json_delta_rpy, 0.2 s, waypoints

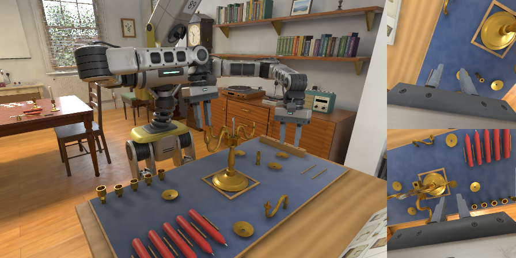R 392 -41 1082, 18 1 -98, 5 -100 0, 25. L 527 242 991, 10 -10 -99, -96 -25 -7, 38. Base. Camera 941 -453 1316, -78 52 -35, 56 83 -1

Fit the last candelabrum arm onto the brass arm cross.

{"right": {"position": {"x": 29.5, "y": -100.5, "z": -27.4}, "rotation": {"roll": -0.3, "pitch": 0.2, "yaw": -0.1}}, "left": {"position": {"x": 57.6, "y": -95.5, "z": -35.7}, "rotation": {"roll": -5.0, "pitch": -5.0, "yaw": -10.4}}, "base": {"forward": 0.3, "left": -0.1, "turn_left": -0.1}}
